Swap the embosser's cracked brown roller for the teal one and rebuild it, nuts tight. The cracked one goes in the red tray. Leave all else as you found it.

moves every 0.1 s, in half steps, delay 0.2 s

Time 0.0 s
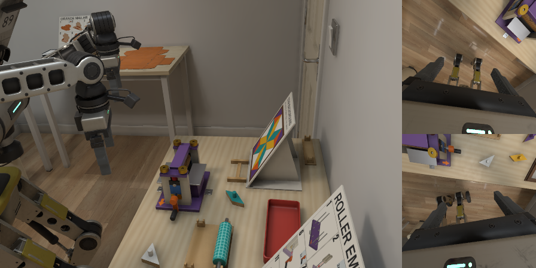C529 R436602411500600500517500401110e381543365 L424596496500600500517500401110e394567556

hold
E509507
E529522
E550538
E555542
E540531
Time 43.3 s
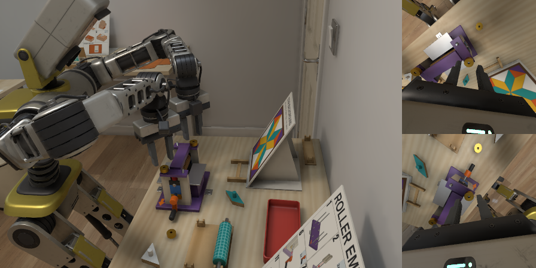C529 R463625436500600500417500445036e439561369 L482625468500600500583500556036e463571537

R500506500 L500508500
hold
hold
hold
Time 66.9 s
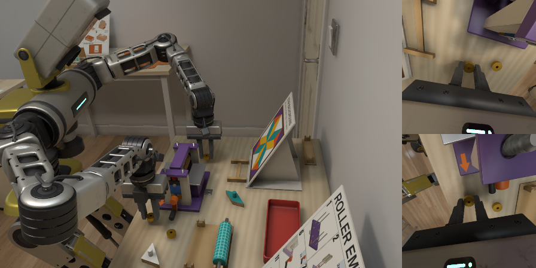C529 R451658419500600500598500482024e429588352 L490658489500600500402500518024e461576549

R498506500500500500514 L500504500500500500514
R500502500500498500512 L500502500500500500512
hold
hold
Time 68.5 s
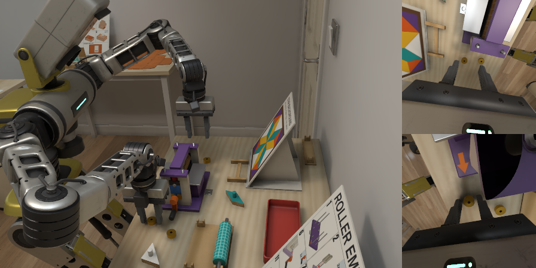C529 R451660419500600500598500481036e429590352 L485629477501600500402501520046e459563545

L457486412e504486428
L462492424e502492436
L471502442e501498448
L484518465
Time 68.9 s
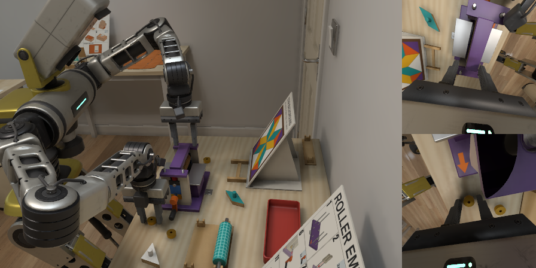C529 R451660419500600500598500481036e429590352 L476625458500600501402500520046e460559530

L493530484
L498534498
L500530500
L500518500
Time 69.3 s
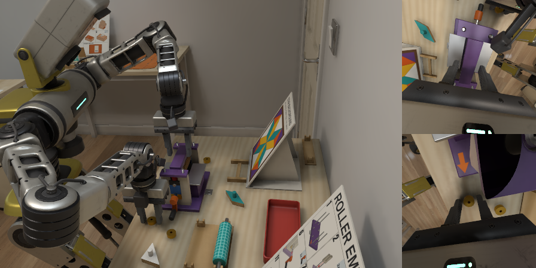C529 R451660419500600500598500481036e429590352 L472629452500600500402500519046e461560522

L500506500500500500460
L500500502500500500460
L500500502500500500460
L500500500500500500490
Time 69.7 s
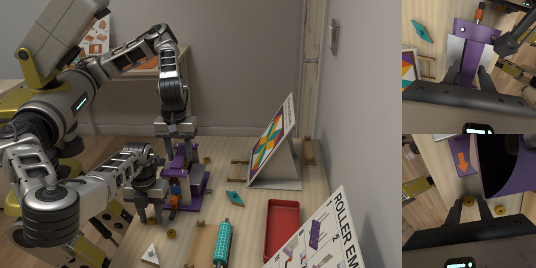C529 R451660419500600500598500481036e429590352 L472633452500600500402500519031e462562521

R500498500500500500505 L500496500500500500490
R500484500 L500484500500500500490
R500464500 L500470500500498500500
R500438500 L500464504500496500500
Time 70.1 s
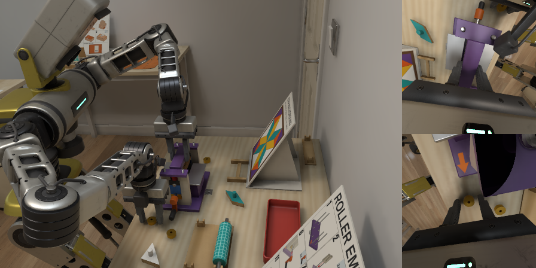C529 R451660419500600500598500481041e429590352 L472632452500600500402500519031e462562522

R502416502 L503464512500490500500e491478513
R506404506 L508472538500474500500e490478533
R515404511 L514480565500462500500e487480559
R533414522 L519488589500452502500e485484579
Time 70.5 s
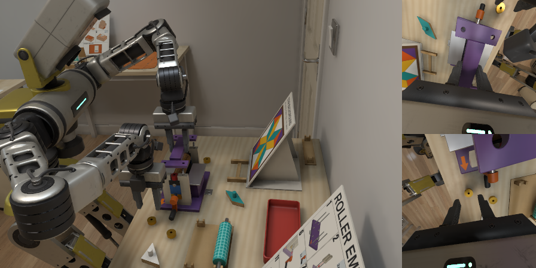C529 R452645419500600500598500481041e428584351 L473625454500600500401500513031e460559523

R550428533 L524494601500448500500e481488587
R560450541 L524498605500446500500e477494589
R560472541 L524500605500446500500e471498586
R544494528 L524500605502448500500e467500580
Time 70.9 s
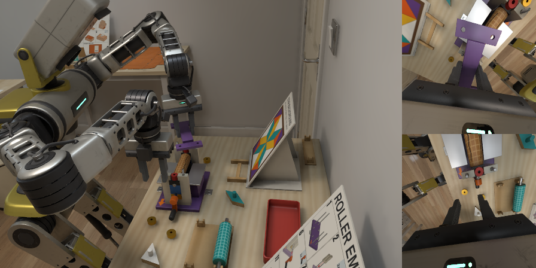C529 R460627425500600500598500481041e432576356 L477623474500600500403500477031e457555539

R525508515 L522502605502446502500e464504576
R510508505500502498500 L522516599500442500500e468512568
L519538589500436500500e473518558
R500500500 L514566565500434500500e488524537
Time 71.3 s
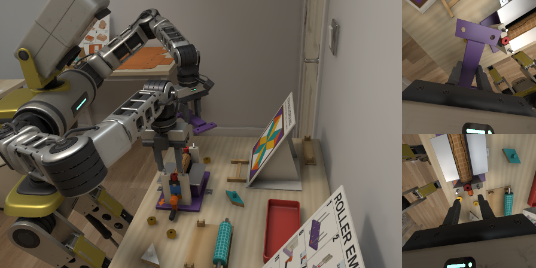C529 R468626430500600500598500481041e440574364 L483625499500600500424500435031e448556561

L508588540502436500500e505532518
L505596520502444500500e518550507
L502590506500452500500
R500500500 L500568500500464500500
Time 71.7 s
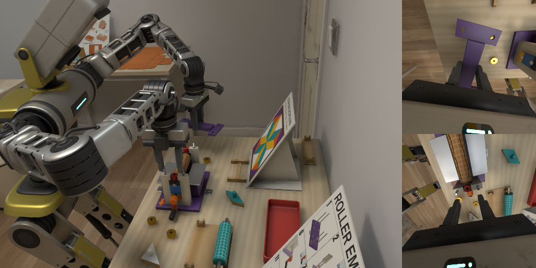C529 R468626430500600500598500480041e440574364 L485640509500600500458500409031e447561566

L498542498500478500500e510526499
L500520498500490500500
hold
hold
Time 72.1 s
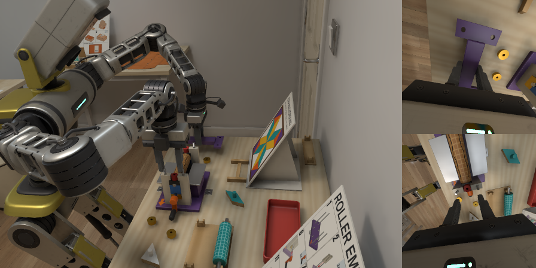C529 R468626430500600500598500480041e440574364 L485654509499600500480500402031e451570566

hold
hold
L498498500
hold
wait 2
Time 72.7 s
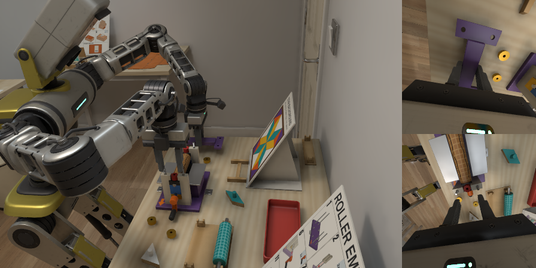C529 R468626430500600500598500480041e440574364 L485654509500600500481500402031e451570566

R500516500 L500506500
R500534500 L500516500
R500546500 L500526500
R500548500 L500530500
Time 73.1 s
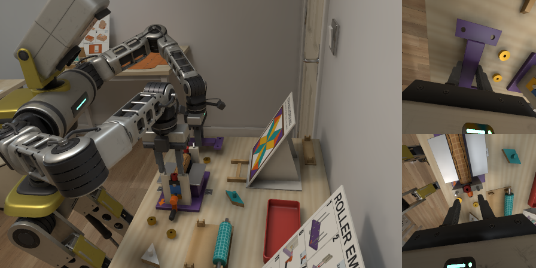C529 R468629430500600500598500480041e440575364 L485655509500600500481500402031e451571566

R500544500500498500500 L500524500
R500534500 L500516500498500498500
R498518500
R500506500500500500460 L500502500500500500515
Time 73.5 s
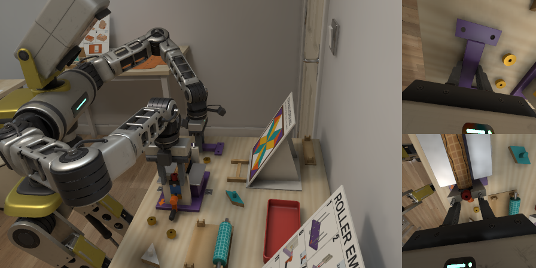C529 R468639430500600500598500481041e441580363 L485661509500600500481500402031e452574565

hold
R500500500
hold
L498498500
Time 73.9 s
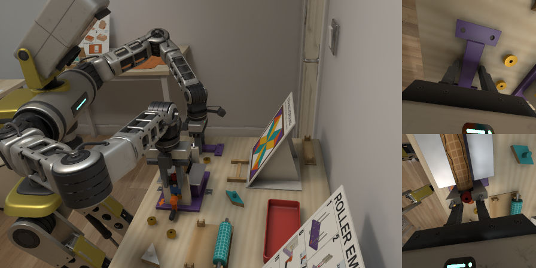C529 R468640430500600500598500481029e441581363 L485661509500600500481500402046e453574565

L500486500
R500498500 L500468498500504500495
R500486500 L498446492500526500500
R500472500e496480498 L495430480500550500500
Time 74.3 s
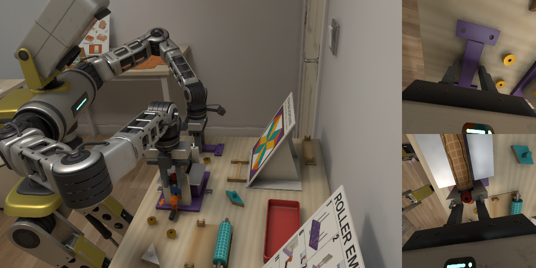C529 R468640430500600500598500481029e441581363 L485658509500600500480500402041e452573566

R500462500 L490426461500570500500
R500460498 L487428443500582500500e510468467
R496456492 L484436431500584500500e515468455
R489456483 L482442425500582500500
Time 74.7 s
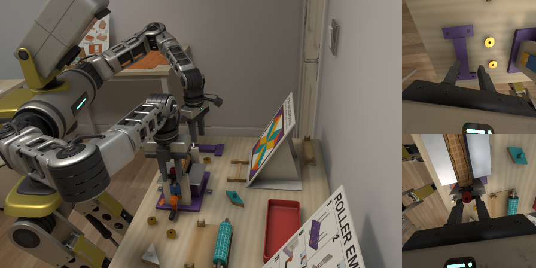C529 R468632430500600500598500481029e440576364 L483642501500600500436500423041e452567563

R474466461 L481446421500580500500
R460480438 L481448421500580500500
R449492423 L481456423500580500500e519484441
R447502421 L484466433500574500500
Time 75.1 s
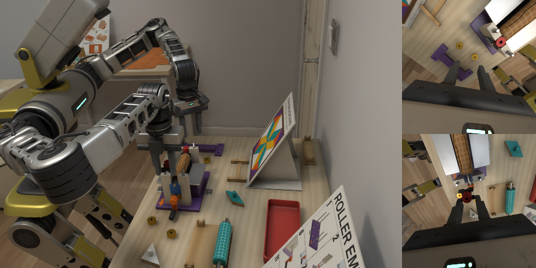C529 R463625422500600500598500481029e433575356 L479630484500600500403500474041e456562552

R456518432 L489482455500556500500
R469538450 L495500478500536500500
R482566473 L500504492500516500500
R493588490
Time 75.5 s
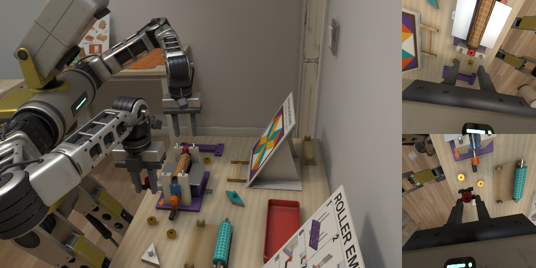C529 R454629407500600500598500481029e417580346 L476626474500600500402500517041e459562543

R498594496
R498586500e502524500
R500564500e504514502
R502538500
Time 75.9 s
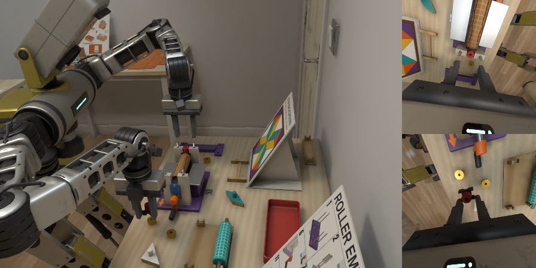C529 R453646406499600500598500481029e415586344 L477626474500600500402500519041e459562543

R500518500 L500500500
hold
hold
hold
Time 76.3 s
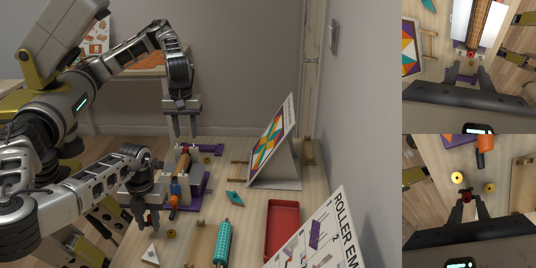C529 R453654406500600500598500481029e416588345 L477626474500600500402500519041e459562543

R500508500 L500516500
R500520500 L500534500500502500500e506510500
R500528500 L500546500e508514498
R500530500 L500548502e508518498
R500526500 L500546502e508520498
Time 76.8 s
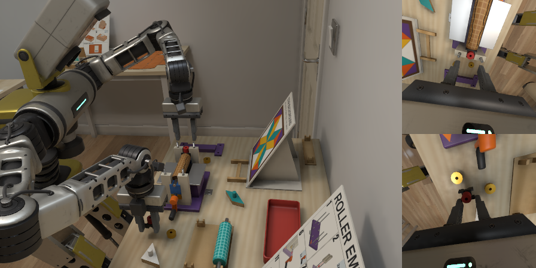C529 R453656406500600500598500481029e416589345 L477630474500600500402500519041e459563543

R500516500 L500534500
R500508500 L498518500
L500506500
hold
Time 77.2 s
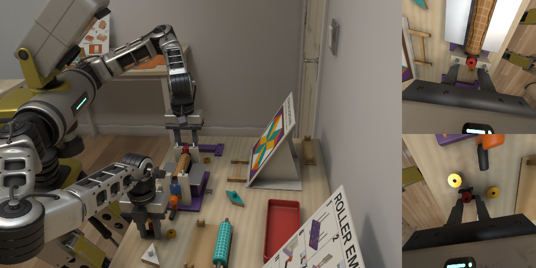C529 R453661406500600500598500481029e417590345 L477639474500600500402500520041e461567542

R500500500500502500515 L500500500500500500460
R500500500500502500512
hold
hold
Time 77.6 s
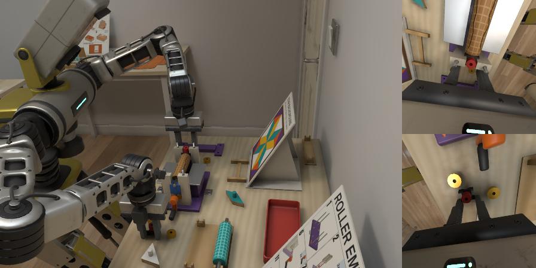C529 R453661406500600500598500481034e417590345 L477640474500600500402500520029e461568542

R500498500
R500482500
R500462500500500500507 L500498500
R500436500 L500488500
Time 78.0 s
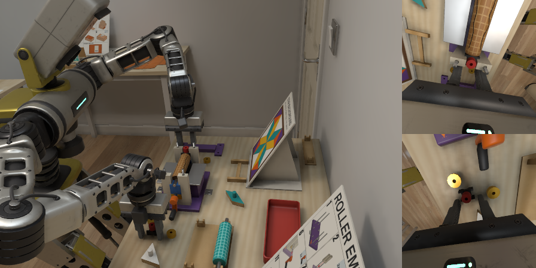C529 R453660406500600500598500480041e417590345 L476640474500600500402500520029e461568542

R502414502 L500474500
R505404514 L500466500
R512404527 L500462500
R523416551 L502466506
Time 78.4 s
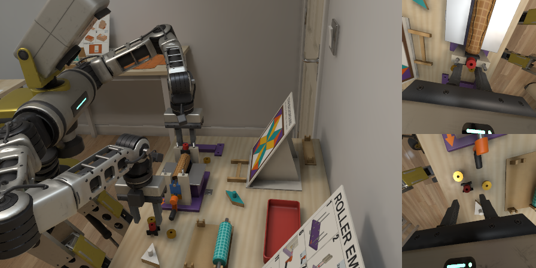C529 R453643407500600500598500480048e416585345 L476635474500600500402500520029e461566543

R532434574e579456551 L505472518
R539458590e588458567 L508480540
R542476598e587468577 L512484561e477492555
R544484600e581476583 L514490573
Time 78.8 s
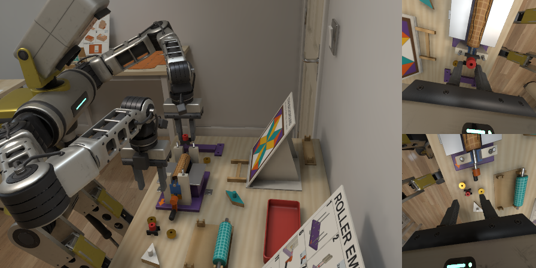C529 R458629419500600500598500480048e427578351 L477629476500600500402500520029e459564545

R544486600e571480586 L514494573
R542490594 L513498557
R537494584 L508498536
R525504559 L503500516
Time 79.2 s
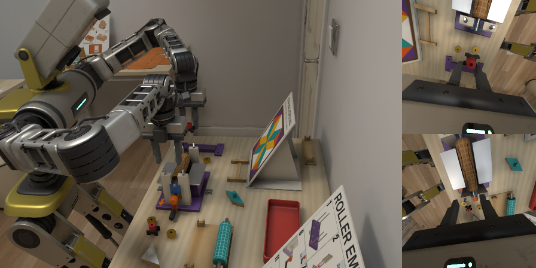C529 R468625441500600499598500480048e444572370 L480627492500600500402500520029e454564557

R516512533
R507510514 L500500500
hold
R500500500
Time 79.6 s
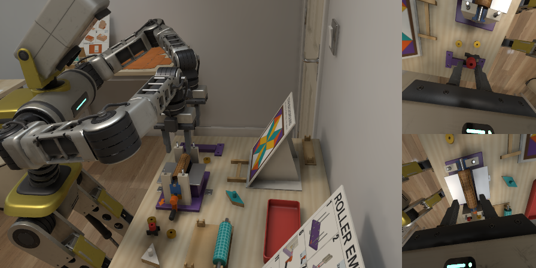C529 R473626452500600500598500480048e452572383 L481627495500600500402500520029e452564561

hold
R500502500
R500512500
R500524500
R500538500500498500500
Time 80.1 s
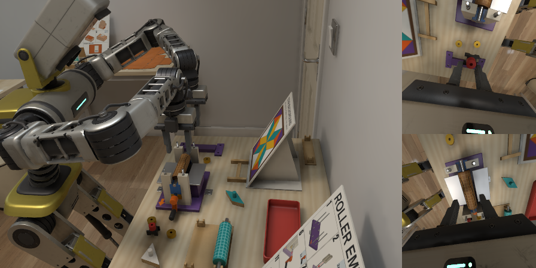C529 R473626452500600500598500480048e452572383 L481627495500600500402500520029e452564561

R500548500
R500548498e504520500
R500542500e502514496
R500534500e502510500
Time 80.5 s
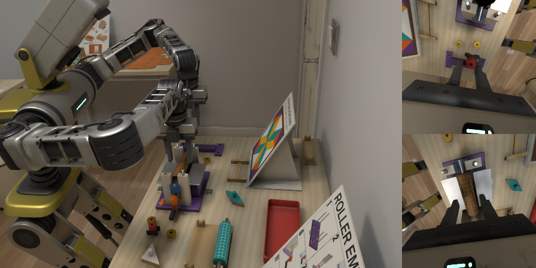C529 R472635452500600500598500481048e453576383 L481627495500600500402500520029e452564561

R500526500e502512500
R500514500
hold
hold
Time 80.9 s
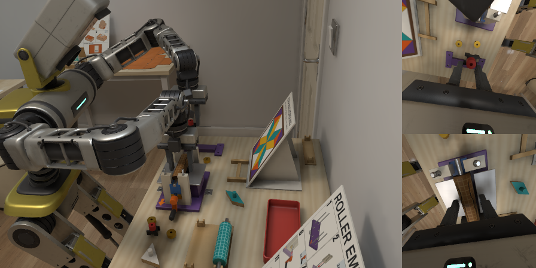C529 R472642452500600500598500481048e454579383 L481627495500600500402500520029e452564561

R500500500500500500460
R500500500500500500460
R500500500500500500469
hold
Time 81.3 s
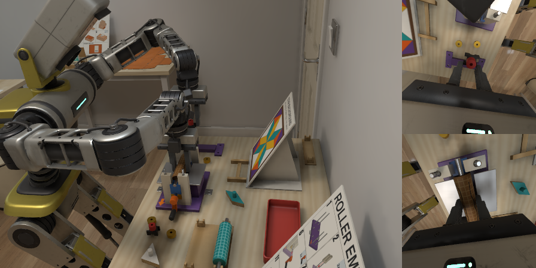C529 R473642452500600500598500481031e454579383 L481627495500600500402500520029e452564561

R500498500
R500482500
R500462500
R500442500
R502430500500500498500
R502434498500500494500
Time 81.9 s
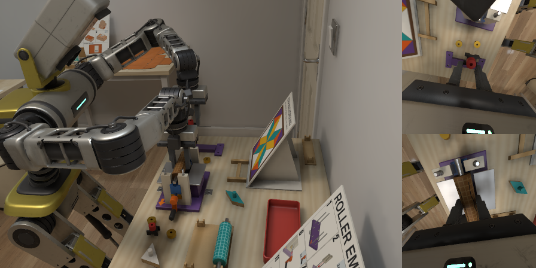C529 R472638452500600500598500481031e453578383 L481627495500600500402500520029e452564561

R504446494498500492500
R517464475498502492500e485476483
R531482452498502492500e480488467
R544496427498502492500e473504449
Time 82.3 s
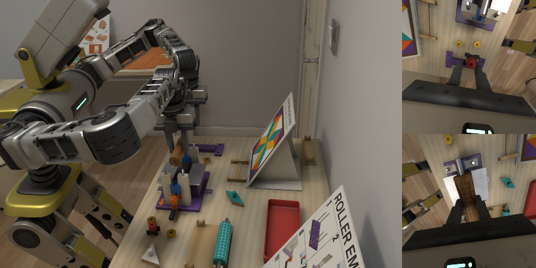C529 R473624451504600499598495481031e451570381 L481627495500600500402500520029e452564561

R553504411498502492500e469512444
R563508408498502492500e469516448
R571510412497502490500e473516457
R579510419497502490500e485514475
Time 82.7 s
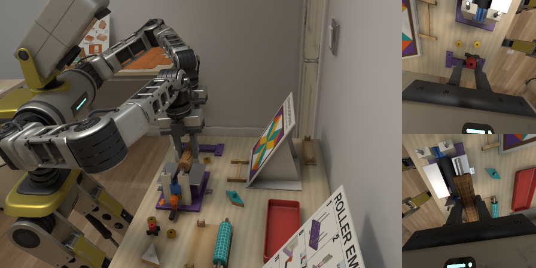C529 R482623437509600498597490480031e446571373 L481627495500600500402500520029e452564561

R586508429497500490500e495512490
R595508438497500490500e506514504
R601508448497502490500e517510519
R606508458497502490500e528510534
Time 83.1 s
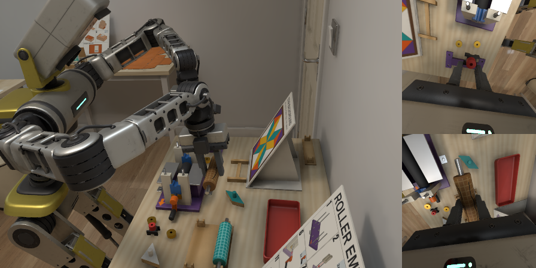C529 R502626417517599496596483479031e443575367 L481627495500600500402500520029e452564561

R608510464497502490500e535512546
R604524470497502490500e537518554
R595540474
R571564482500502494500
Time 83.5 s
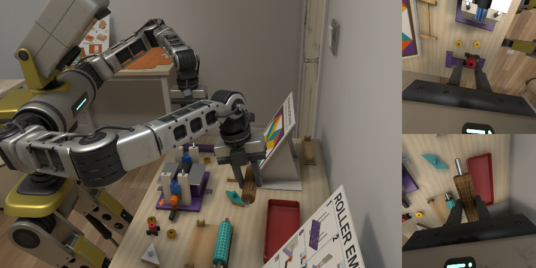C529 R524629408522597495595477478031e450578377 L481627495500600500402500520029e452564561

R545578489
R524568495
R508546502
R502520506
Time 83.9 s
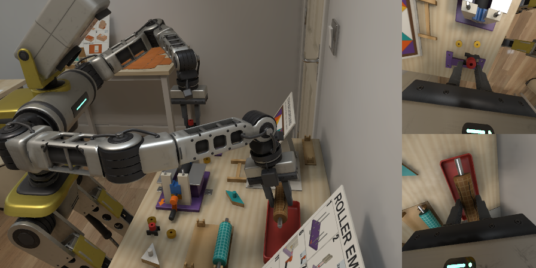C529 R537641404525597494594474477031e455585384 L481627495500600500402500520029e452564561

R500506504
hold
hold
hold
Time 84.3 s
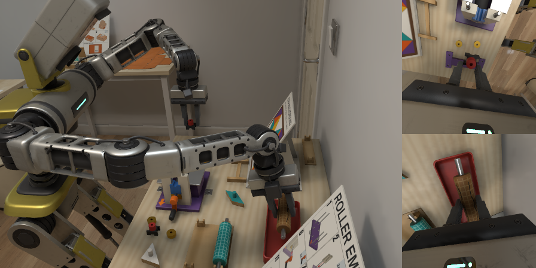C529 R538647404526596494594474477031e456589385 L481627495500600500402500520029e452564561

hold
hold
R498498500
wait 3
R500510498
R500526494500498500500
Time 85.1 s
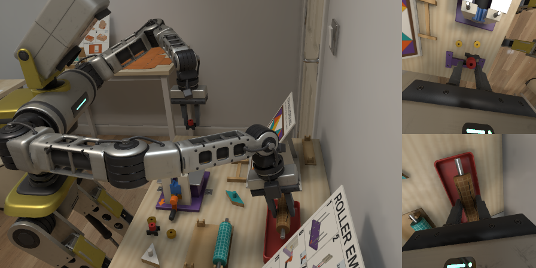C529 R538647404526596494594474477031e456589385 L481627495500600500402500520029e452564561

R501540490
R501546490500498500500
R500538496
R500524498
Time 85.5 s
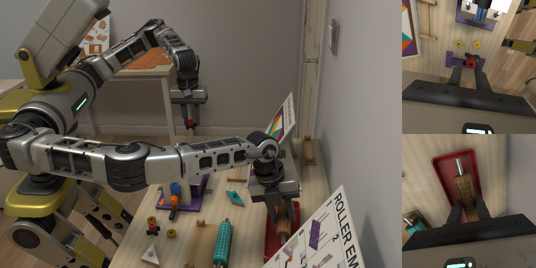C529 R538652403525597494594474478031e455592385 L481627495500600500402500520029e452564561

R500510500
R500504500500500500515
R500500500500500500509
R500498500
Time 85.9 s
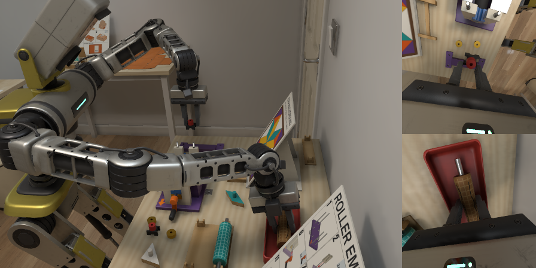C529 R538658402525597494594474478031e456595386 L481627495500600500402500520029e452564561

R500482500500500502500e500484502
R498462500500500504508
R492440498502498508500
R480428497503498514500
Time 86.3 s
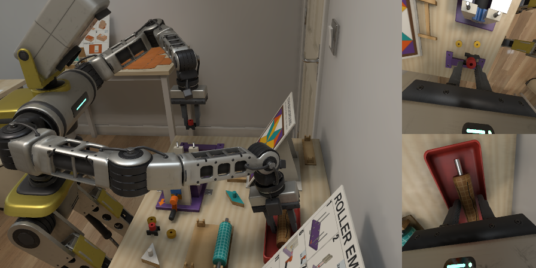C529 R538657402525597494594474478040e456594386 L481627495500600500402500520029e452564561

R451434489503498518500
R423454480503498518500
R400476474505498518500e453476415
R390490472505496518500e443482413
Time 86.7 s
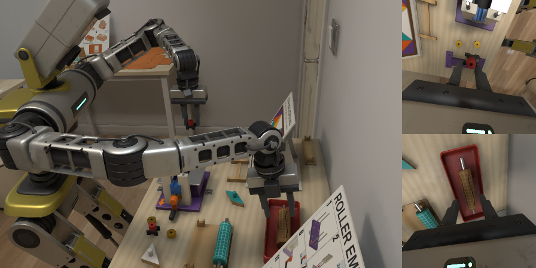C529 R533643401516599496596483479048e455587383 L481627495500600500402500520029e452564561

R390498474505496518500
R400502476503498516500
R425502480
R449502487
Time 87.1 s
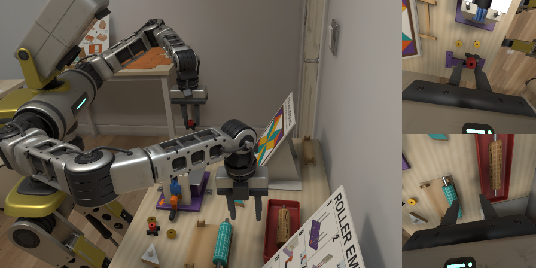C529 R511640395504600499598496481048e443583365 L481627495500600500402500520029e452564561

R476502493
R494502498502498502500
hold
R500500500500500502500
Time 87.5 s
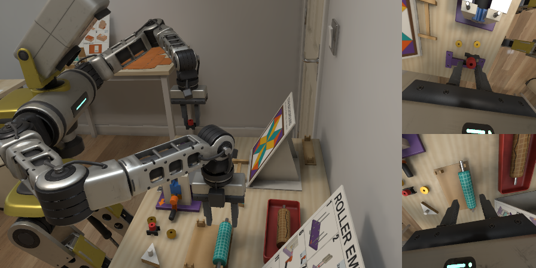C529 R499640392501600500598499482048e436584357 L481627495500600500402500520029e452564561

hold
hold
R500512500
R498528500
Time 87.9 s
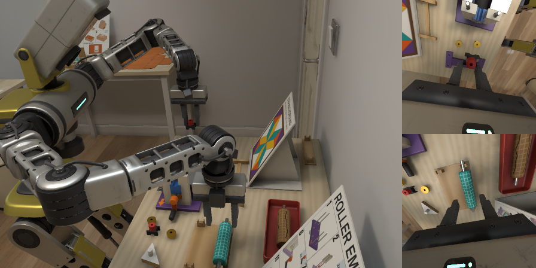C529 R499640392500600500598500482048e436584358 L481627495500600500402500520029e452564561

R498546500500502500500
R498558500e504516502
R500556500500502500500
R500546500
